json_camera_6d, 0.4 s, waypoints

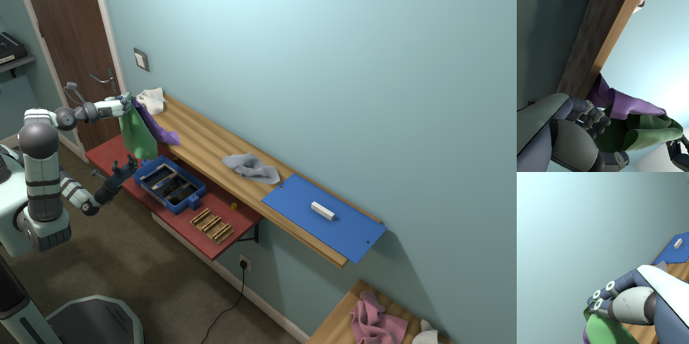R -423 -244 1321, 28 -55 79, 96 20 -21, 0, tips 14 43 104, 20 47 107, 4 36 104, -10 38 103. L -498 -44 1515, 19 -52 -83, -82 37 -42, 37, tips 13 -15 104, 17 -64 105, 3 -64 106, -11 -65 102. Base. Camera 2116, 1 -73 -69
{"right": {"position": [-0.423, -0.244, 1.321], "rotation": [0.041, -0.811, -0.584, 0.959, 0.196, -0.205], "gripper": 0.000, "thumb": [0.014, 0.043, 0.104], "index": [0.020, 0.047, 0.107], "middle": [0.004, 0.036, 0.104], "ring": [-0.010, 0.038, 0.103]}, "left": {"position": [-0.498, -0.044, 1.515], "rotation": [-0.532, -0.767, 0.358, -0.825, 0.374, -0.424], "gripper": 0.037, "thumb": [0.013, -0.015, 0.104], "index": [0.017, -0.064, 0.105], "middle": [0.003, -0.064, 0.106], "ring": [-0.011, -0.065, 0.102]}, "base": [0.000, 0.000, 0.000]}

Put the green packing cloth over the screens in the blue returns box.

{"right": {"position": [-0.427, -0.245, 1.322], "rotation": [0.040, -0.804, -0.594, 0.944, 0.226, -0.241], "gripper": 0.000, "thumb": [0.017, 0.073, 0.085], "index": [0.015, 0.021, 0.095], "middle": [0.005, 0.028, 0.099], "ring": [-0.010, 0.038, 0.103]}, "left": {"position": [-0.492, -0.031, 1.513], "rotation": [-0.534, -0.723, 0.438, -0.836, 0.372, -0.403], "gripper": 0.037, "thumb": [0.012, -0.014, 0.104], "index": [0.017, -0.064, 0.105], "middle": [0.003, -0.063, 0.105], "ring": [-0.011, -0.065, 0.102]}, "base": [0.000, 0.000, 0.000]}
